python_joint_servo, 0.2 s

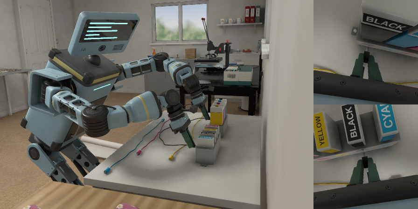R joints 109 30 -72 85 -123 83 -129, 676 -174 47, 43 0 -90, 0 -100 0, 12. L joints 140 34 -119 86 -96 56 -124, 674 228 48, 42 0 -91, 0 -100 0, 12. Torso joints 321. Camera 929 -1283 493, -33 91 -24, 94 33 -3
right.servo_j([1.900, 0.528, -1.258, 1.478, -2.145, 1.448, -2.255])
right.gripper.move(0.012)
left.servo_j([2.436, 0.599, -2.081, 1.506, -1.672, 0.980, -2.170])
left.gripper.move(0.012)
torso.move(0.321)

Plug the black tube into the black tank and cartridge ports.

right.servo_j([1.903, 0.522, -1.258, 1.463, -2.146, 1.443, -2.264])
right.gripper.move(0.000)
left.servo_j([2.430, 0.593, -2.078, 1.489, -1.668, 0.978, -2.181])
left.gripper.move(0.000)
